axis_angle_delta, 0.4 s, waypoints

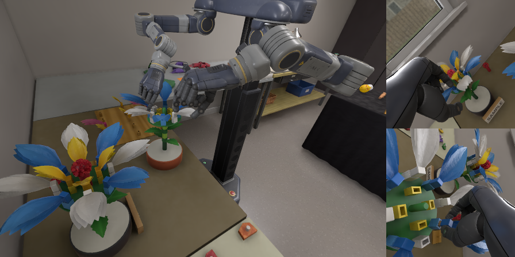R 507 88 270, 28 -15 -95, 51 86 2, 3, tips 15 33 124, 16 57 125, 7 45 63, -10 42 56, -22 42 51. L 523 379 405, 31 -15 -94, -84 41 -35, 19, tips 15 -23 125, 15 -71 126, 7 -44 75, -10 -40 66, -21 -39 59. Base. Camera 737 711 625, -48 -67 -57, -84 53 9

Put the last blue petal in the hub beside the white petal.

right position: -0.2 -0.1 -1.3; rotation: -0.28 0.00 0.96 0.1; gripper: 0.0; thumb: 0.3 1.2 -0.4; index: 0.2 -1.3 -0.4; middle: 0.0 0.0 0.0; ring: -0.1 -0.1 0.1; little: 0.1 0.0 0.0
left position: 0.0 -0.1 0.0; gripper: 1.9; thumb: 0.0 0.0 0.0; index: 0.0 0.0 0.0; middle: 0.0 0.0 0.0; ring: 0.0 -0.1 0.0; little: 0.0 0.0 0.0
base: 0.0 0.0 0.0
